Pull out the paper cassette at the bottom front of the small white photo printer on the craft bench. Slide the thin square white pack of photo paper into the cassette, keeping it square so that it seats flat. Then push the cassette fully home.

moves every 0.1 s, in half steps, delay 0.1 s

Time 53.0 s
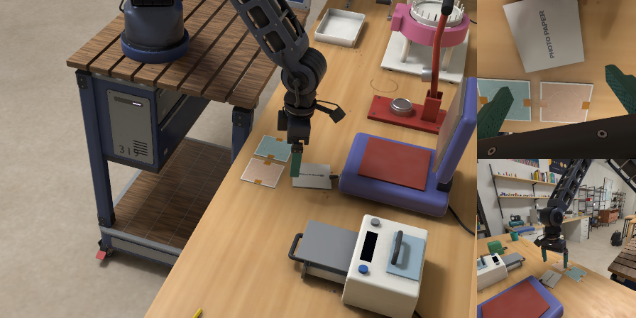C540 R539725522500600500495500400110e461576561

hold
R502512500500502500488
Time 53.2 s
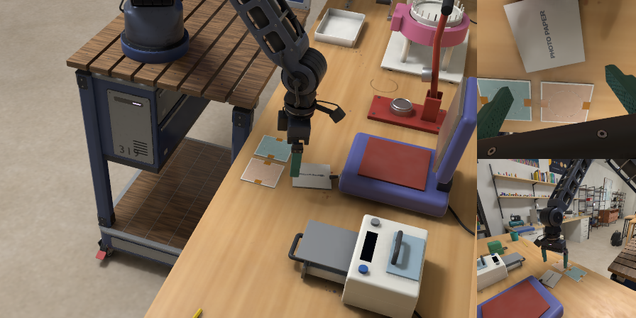C540 R539725522500600500495500400110e461576561

R504526501
R506544501
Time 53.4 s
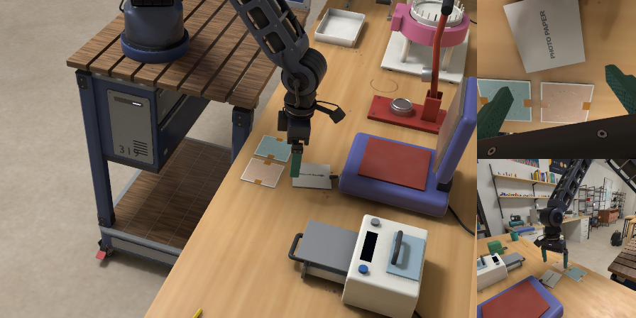C540 R539726522500600500495500400110e461576561

R506554501500502500500
R506552501
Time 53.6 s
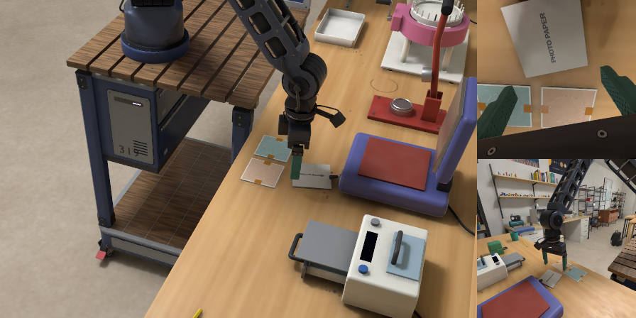C540 R540729522500600500494500400098e463578559

R504544501500502500500
R502532502
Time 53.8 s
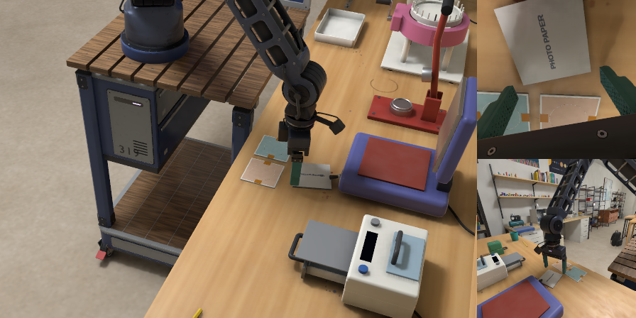C540 R541734522500600500494500400098e465580557

R500526500
R500518500
